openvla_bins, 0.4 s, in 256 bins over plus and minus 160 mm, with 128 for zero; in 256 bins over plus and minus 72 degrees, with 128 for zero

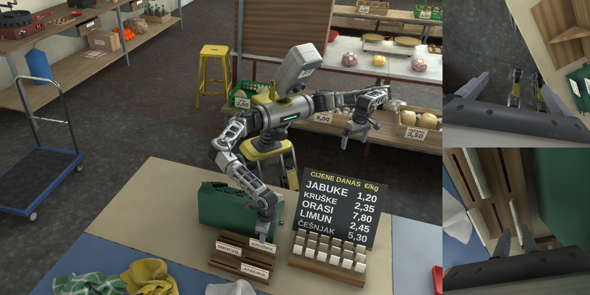R 169 360 1399, 0 81 58, 36 -55 76, 24. L 610 -21 1613, 0 81 59, -90 26 -35, 110. Base. Camera 1235, 0 -81 -59

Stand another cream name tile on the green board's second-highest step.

128 146 142 128 128 128 55 128 128 128 128 128 128 255 128 128 128
